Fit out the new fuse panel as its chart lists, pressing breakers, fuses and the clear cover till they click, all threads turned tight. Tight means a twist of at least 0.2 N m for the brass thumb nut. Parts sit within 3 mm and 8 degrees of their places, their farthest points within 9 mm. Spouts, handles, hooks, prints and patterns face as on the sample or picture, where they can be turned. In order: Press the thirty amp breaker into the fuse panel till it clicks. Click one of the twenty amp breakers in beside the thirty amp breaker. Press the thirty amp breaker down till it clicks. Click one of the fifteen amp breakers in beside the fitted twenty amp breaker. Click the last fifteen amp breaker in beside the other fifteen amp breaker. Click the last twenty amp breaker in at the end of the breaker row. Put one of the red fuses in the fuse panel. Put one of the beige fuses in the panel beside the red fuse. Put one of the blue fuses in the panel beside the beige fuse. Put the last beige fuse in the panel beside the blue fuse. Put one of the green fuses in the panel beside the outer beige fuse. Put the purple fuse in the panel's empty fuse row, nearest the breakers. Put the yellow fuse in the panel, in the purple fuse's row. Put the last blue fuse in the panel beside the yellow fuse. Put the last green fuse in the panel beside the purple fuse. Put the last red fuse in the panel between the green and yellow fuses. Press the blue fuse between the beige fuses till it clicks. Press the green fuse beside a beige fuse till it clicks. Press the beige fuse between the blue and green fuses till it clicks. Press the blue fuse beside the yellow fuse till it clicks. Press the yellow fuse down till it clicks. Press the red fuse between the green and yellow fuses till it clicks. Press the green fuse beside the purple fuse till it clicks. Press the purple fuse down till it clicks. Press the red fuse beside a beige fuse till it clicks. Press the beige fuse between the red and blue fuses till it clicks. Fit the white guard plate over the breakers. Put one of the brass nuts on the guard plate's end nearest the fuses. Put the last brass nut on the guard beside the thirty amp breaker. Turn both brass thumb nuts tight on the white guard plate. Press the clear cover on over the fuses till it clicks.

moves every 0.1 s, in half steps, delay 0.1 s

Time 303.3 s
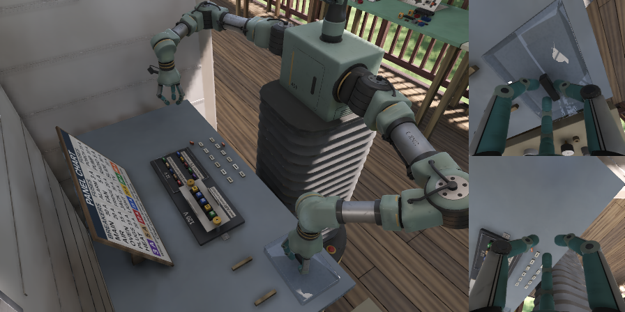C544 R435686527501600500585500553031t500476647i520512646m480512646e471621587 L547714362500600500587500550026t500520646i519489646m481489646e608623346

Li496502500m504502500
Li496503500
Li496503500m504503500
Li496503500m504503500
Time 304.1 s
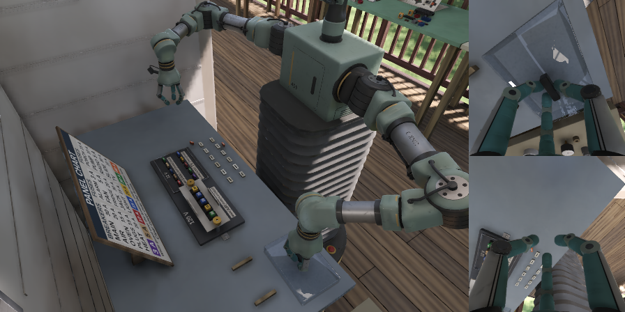C544 R435686527501600500585500553031t500476647i520512646m480512646e471621587 L547714362500600500587500550016t500521647i512493647m488493647e608623346

Li494504499
Li497502499m501501500
Lt500493497i491506494m509505496
Lt500487494i484510488m516510491
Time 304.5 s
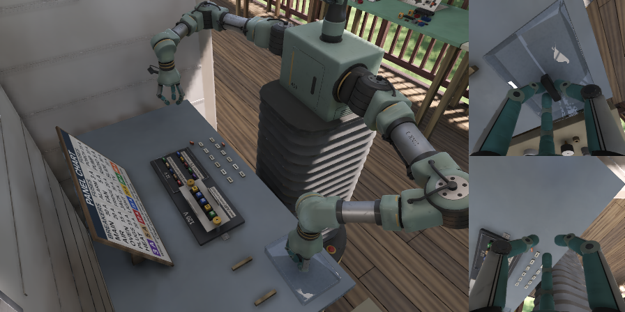C544 R435686527501600500585500553031t500476647i520512646m480512646e471621587 L547715363500600500587500550014t500522647i508495648m488493646e608623346

Lt500483492i480513484m519511487
Li482512487m515510490
L501496502i483512487m514509490
hold
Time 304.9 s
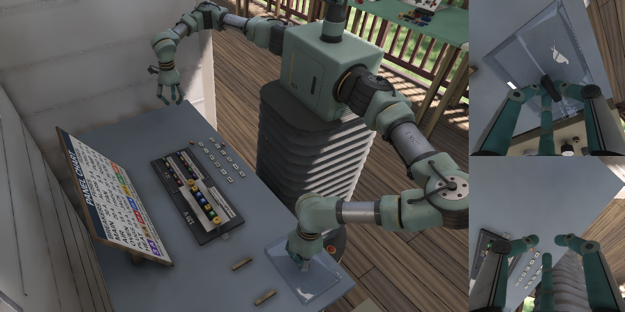C544 R435686527501600500585500553031t500476647i520512646m480512646e471621587 L547715362500600500587500550007t500520646i505495646m493495644e608623346

hold
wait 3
Li484513488
hold
L503482501e506502500
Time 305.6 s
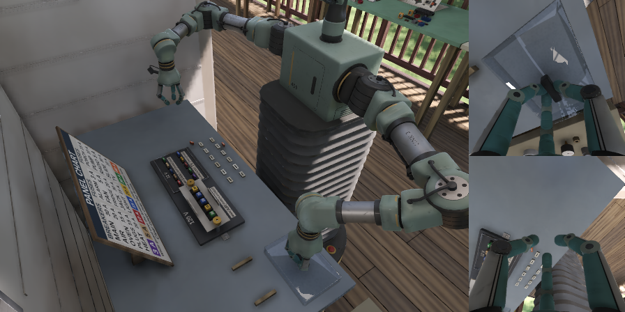C544 R435686527501600500585500553031t500476647i520512646m480512646e471621587 L547715363500600500587500550007t500520646i505495646m493495644e608623346

L503452501e516496502
L499422503
L494396507
L477394524
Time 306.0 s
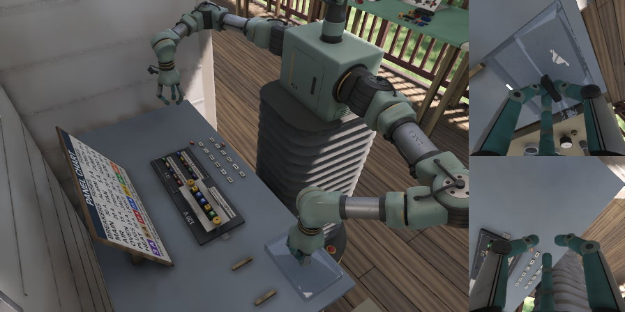C544 R435686527501600500585500553031t500476647i520512646m480512646e471622587 L547707363500600500587500550007t500520646i505495646m493496644e610623347

L451408551i485514488m513509491
L420434577
L397462599500498500500
L384482612
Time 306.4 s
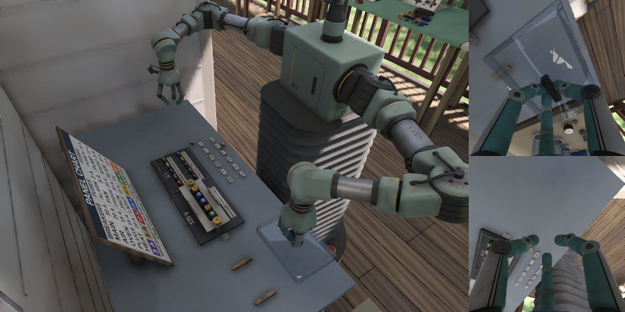C544 R435686527500600500585500553031t500476647i520512646m480512646e471621587 L538694370500600500587500550007t500520646i505496646m493496644e605617346

L381492620500498500500
L379496621
L379498621
L379498621
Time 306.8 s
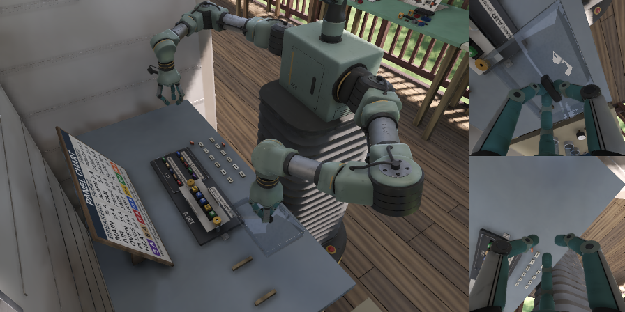C544 R434686527501600500585499553031t500476647i520512646m480512646e471621587 L519692389500600499586500551007t500520646i505496646m493496644e577615348

L379498621501498502500
L377496622
L378496619t500483492i486515487m513510491
L378496619
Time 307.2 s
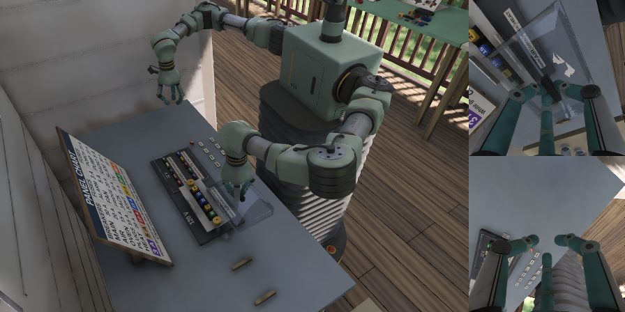C544 R434686527501600500585500553031t500476647i520512646m480512646e471621587 L499693408500600499586500552007t500520646i505496646m493496644e550615358

L379498621
L378498619501498502500
L378496619
L380496618
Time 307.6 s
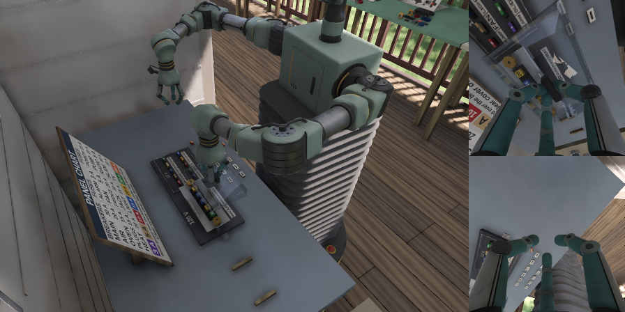C544 R434686527501600500585500553031t500476647i520512646m480512646e471621587 L478693427500600499585500552007t500520646i505496646m493496644e528616376

L380496618
L382498618
L381502616501498502500
L397516601
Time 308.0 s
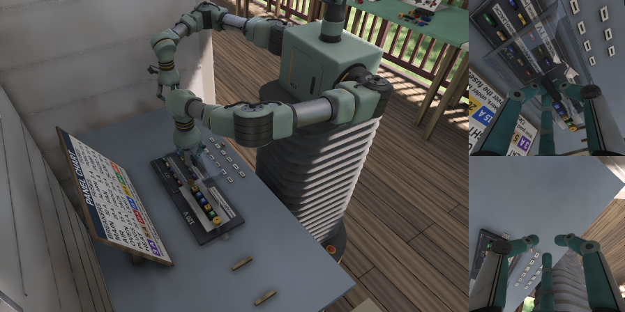C544 R434686527501600500585500553031t500476647i520512646m480512646e471621587 L456693449501600500585500553007t500520646i505496646m493496644e510619406

L421538579
L450556549i486515488m512509492
L473566525
L490556508
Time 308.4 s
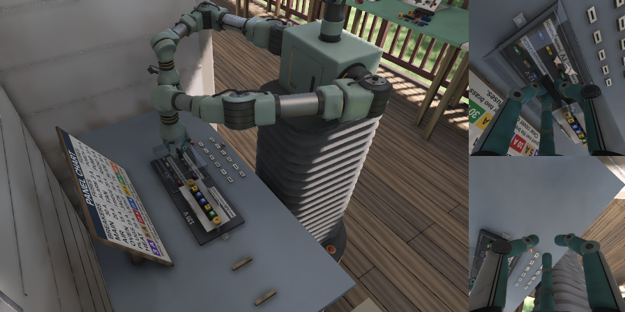C544 R434686528501600500585500553031t500476647i520512646m480512646e471621587 L445699459501600500585499553007t500520646i505496646m493496644e505624422

L498536501
hold
hold
hold
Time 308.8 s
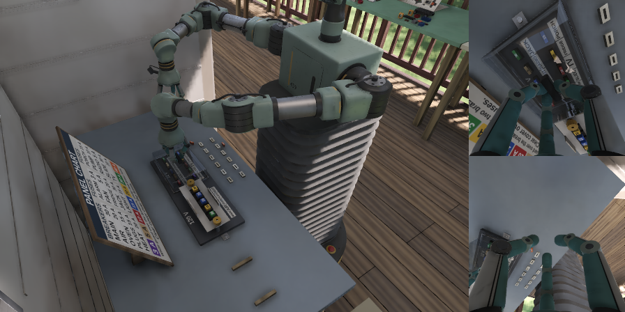C544 R434686527501600500585500553031t500476647i520512646m480512646e471621587 L444706460500600500585500553007t500520646i505496646m493496644e505630426

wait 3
L506496498
L507496497i487516488m511509493
hold
hold
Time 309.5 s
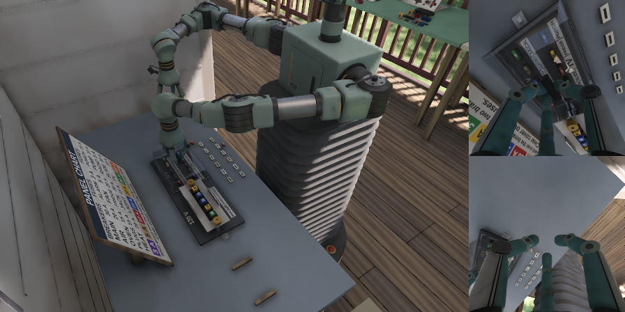C544 R434686527501600500585500553031t500476647i520512646m480512646e471621587 L444706460500600500585500553007t500520646i505496646m493496645e505630426

hold
L503500501501500504500
L500506504502502506500
L500510504504502505500
L501512502
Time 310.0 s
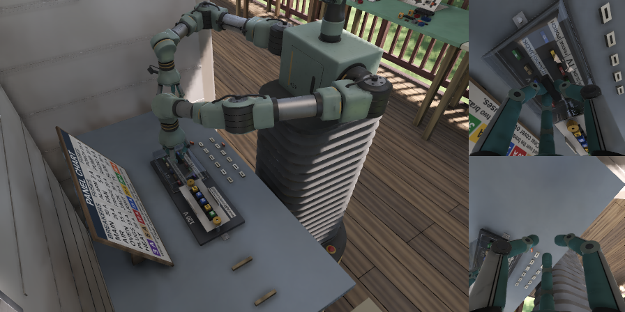C544 R434686527501600500585500553031t500476647i520512646m480512646e471621587 L444706460499600500585501553007t500521646i505496646m493496645e505630425

L504512499
L506510498501500502500
L509506496
L512502498t501482491m510509492
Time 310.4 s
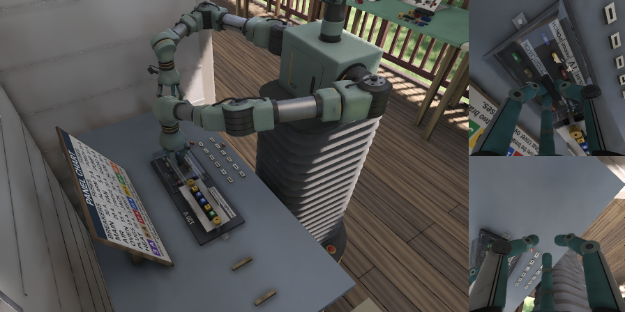C544 R434686527501600500585500553031t500476647i520512646m480512646e471621587 L444709460497600502585501553007t500521646i505496646m493496645e505632425

L516500496
L516500498499500498500
L510500498498500494500
L504502499498500490500t501482491m509509493
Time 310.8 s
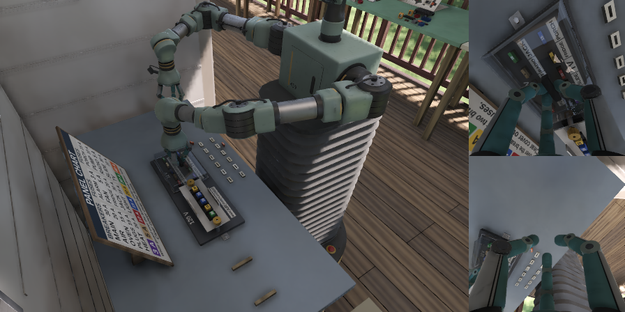C544 R434686527501600500585500553031t500476647i520512646m480512646e471621587 L445709460497600502585502553007t500521646i506496646m493496645e506632423

L500506500500500489500
L500508500501500491500
L500510500
L502514499
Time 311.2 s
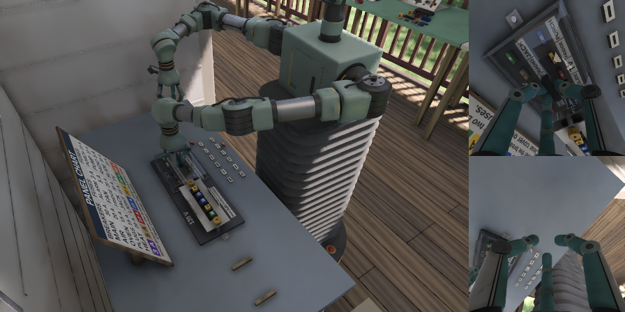C544 R434686527501600500585500553031t500476647i520512646m480512646e471621587 L445711460502600501585498553007t500521646i505496646m493496645e505634428

L504518499
L506524498
L506532498t501482491i488515489m508509494
L507536497t500484493i483511487m515509489
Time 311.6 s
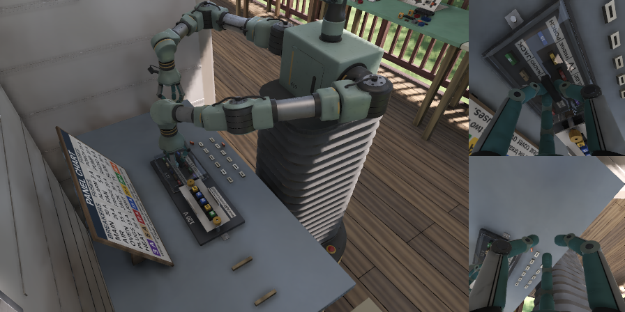C544 R435686527500600500585500553031t500476647i520512646m480512646e471621587 L444711460503600502585497553007t500521646i505497645m493496644e505635431

L507536497
hold
L507534497
hold
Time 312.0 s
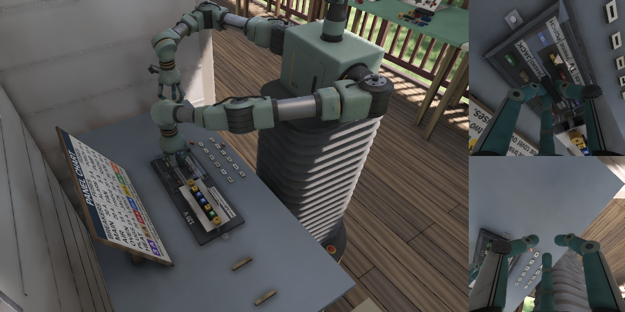C544 R435686527500600500585500553031t500476647i520512646m480512646e471621587 L444712461503600502585497552007t500520645i505496644m494496644e505636432

hold
L507522497
L506510498
L506502498
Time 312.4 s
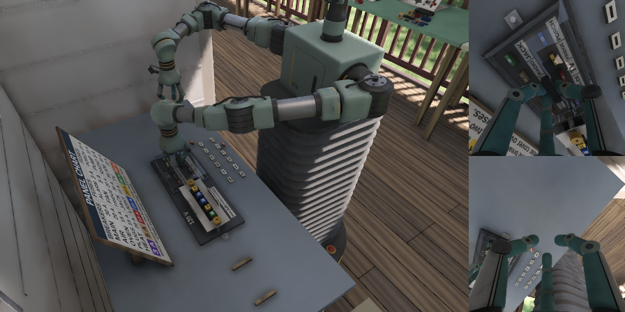C544 R435686527501600500585500553031t500476647i520512646m480512646e471621587 L444712461503600502585496552007t500520645i505496644m494496644e505636432

L504494499
L504490499
L504488499
hold
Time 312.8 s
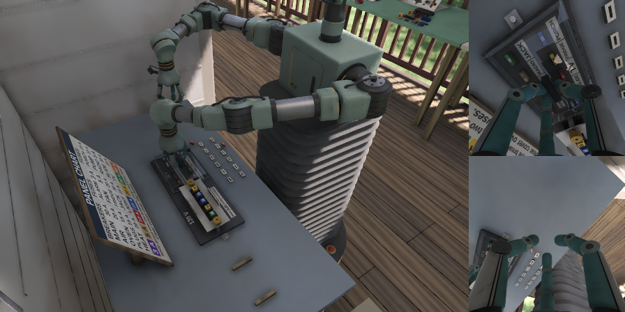C544 R434686527501600500585499553031t500476647i520512646m480512646e471621587 L444712460504600502585496552007t500521646i505496645m494496644e505635431

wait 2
L504494499t500492497i491506494m508505495
L506496498t500500499i499500500m501500500
Lt500501500i501499500m499499500
Lt500502500i502499500m498499500
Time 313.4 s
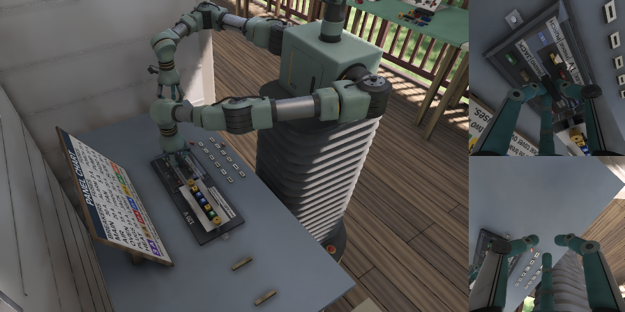C544 R434686527501600500585500553031t500476647i520512646m480512646e471621587 L444711460503600501585497552010t500522646i506495646m493495645e505635430

Lt500503499i503499499m497498499
Lt500508500i511494500m489494501
Lt500515500i521489501m482490502
Lt500510501m483491502
L506490500t500503500
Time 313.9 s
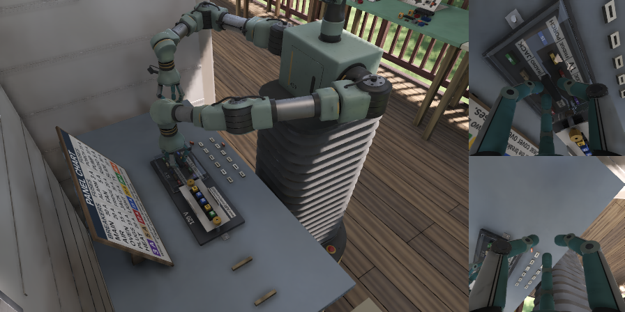C544 R434686527501600500585500553031t500476647i520512646m480512646e471621587 L444711460503600501585497553029t500531646i515490646m484490645e505635430

L506480500t500497500
L504456499499500503500m497499500
L506434498
L514414491498500505500
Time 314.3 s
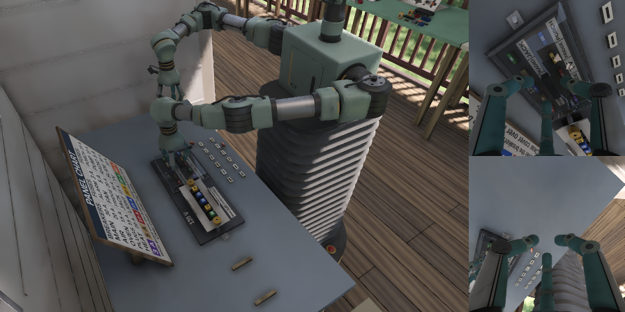C544 R434686527501600500585500553031t500476647i520512646m480512646e471621587 L444708460503600501585497552049t500533646i528483647m472484646e505631428

L527406481
L553418454e519440403
L579438427499500503500e534450369
L600462404e548468349
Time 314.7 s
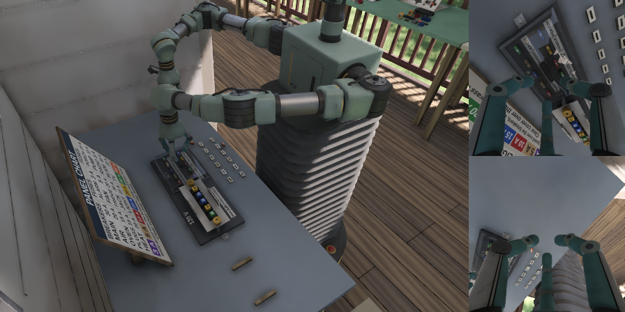C544 R434686527501600500585500553031t500476647i520512646m480512646e471621587 L449694456500600500585500552049t500533646i528483647m472484646e507620414

L613480391e561476346
L618492389
L620496388
L621496390
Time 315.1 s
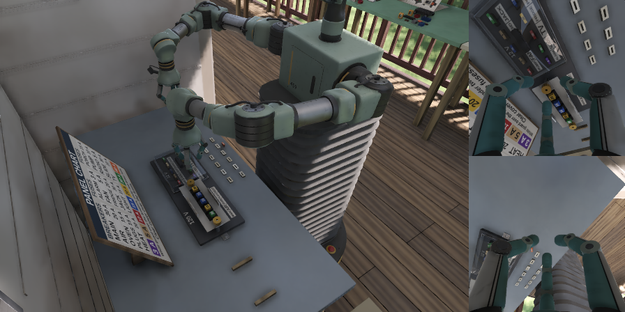C544 R434686527501600500585500553031t500476647i520512646m480512646e471621587 L463691441499600499585501552049t500533646i528483647m472484646e515617395

L620498388
L620498388
L620498388
L618498389
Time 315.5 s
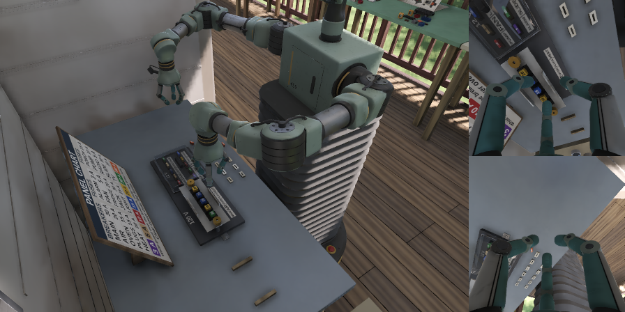C544 R434686527501600500585500553031t500476647i520512646m480512646e471621587 L484691421499600500585501552049t500533646i528483647m472484646e534614370

L618498389
L618498389
L618498389
L618498389
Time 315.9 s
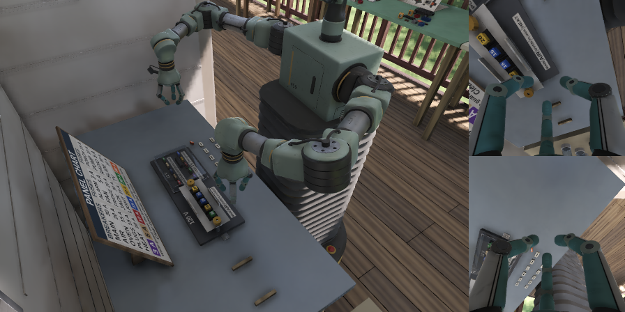C544 R434686527501600500585500553031t500476647i520512646m480512646e471621587 L500691405499600500585501552049t500533646i528483647m472484646e550613358

L616496389
L610484396
L597468407
L571448434
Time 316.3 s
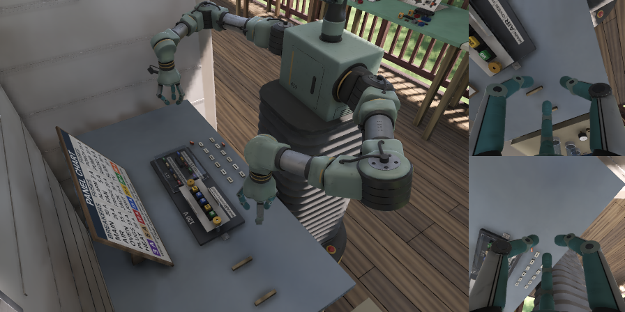C544 R435686527501600500585500553031t500476647i520512646m480512646e471621587 L521690385499600500585501552049t500533646i528483647m472484646e581612347

L543438462
L521450483
hold
hold
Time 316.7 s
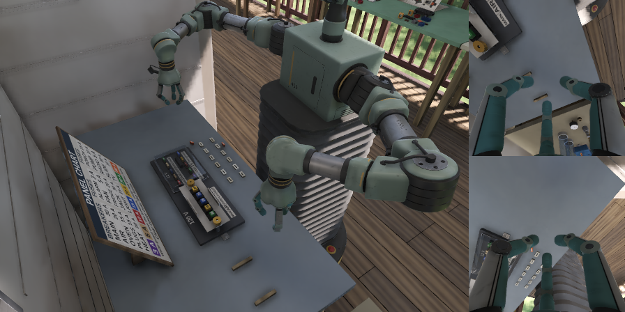C544 R435686527500600500585500553031t500476647i520512646m480512646e471621587 L528682379499600500585501552049t500533646i528483647m472484646e589609347

hold
hold
hold
hold
L501498502
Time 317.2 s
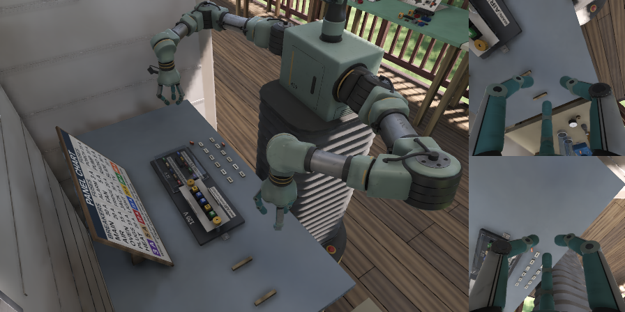C544 R435686527501600500585500553031t500476647i520512646m480512646e471621587 L528681378500600500585500552049t500533646i528483647m472484646e590609347

L499498503
hold
hold
hold
hold
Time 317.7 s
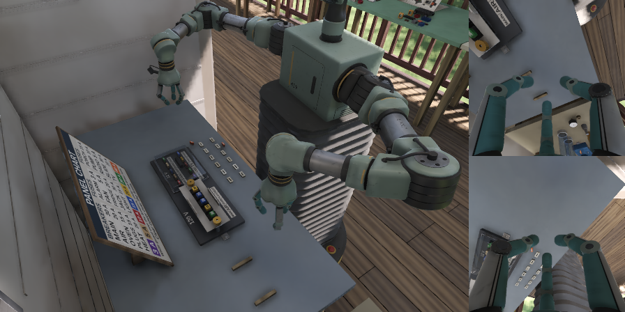C544 R434686527501600500585500553031t500476647i520512646m480512646e471621587 L527681379500600500585500552049t500533646i528483647m472484646e589609347

hold
hold
hold
hold
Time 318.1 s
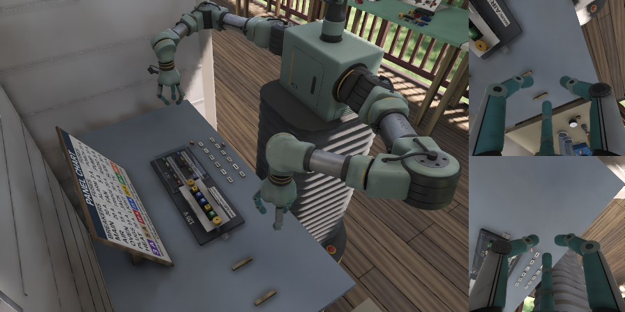C544 R435686527501600500585500553031t500476647i520512646m480512646e471621587 L527681379500600500585500552049t500533646i528483647m472484646e589609347

hold
hold
hold
hold
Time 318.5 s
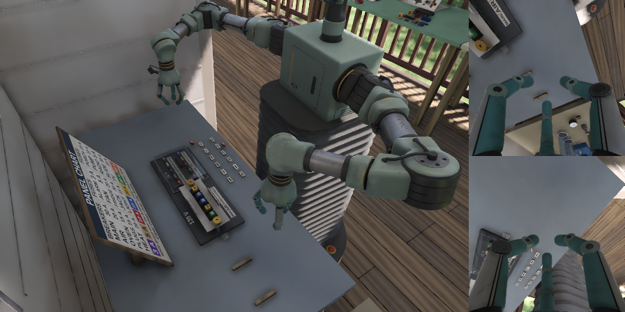C544 R434686527501600500585500553031t500476647i520512646m480512646e471621587 L527681379500600500585500552049t500533646i528483647m472484646e589609347

done
